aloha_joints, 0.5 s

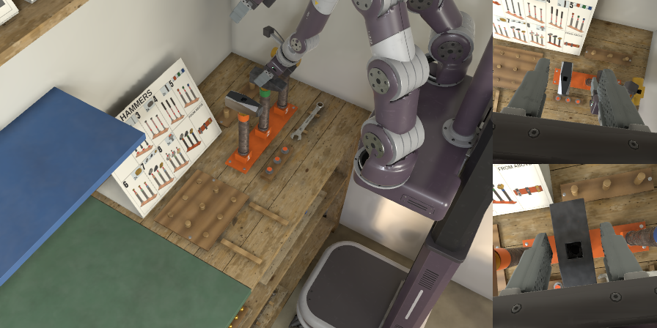R joints -16 40 25 100 -151 18 -15, 531 -90 272, 53 0 -85, 0 -100 1, 54. L joints -23 12 8 91 -18 42 -145, 531 38 593, 52 0 -86, 1 -100 0, 54. Torso joints 892. Base. Camera -85 1027 1452, 32 -53 -79, -85 -53 1
[-0.406, 0.205, 0.145, 1.580, -0.317, 0.731, -2.539, 0.57, -0.277, 0.689, 0.440, 1.742, -2.634, 0.310, -0.256, 0.57, 0.892, 0.000, 0.000, 0.000]

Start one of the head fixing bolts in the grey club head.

[-0.406, 0.203, 0.145, 1.582, -0.317, 0.731, -2.539, 0.57, -0.325, 0.570, 0.396, 1.875, -2.497, 0.292, -0.351, 0.57, 0.892, 0.000, 0.000, 0.000]
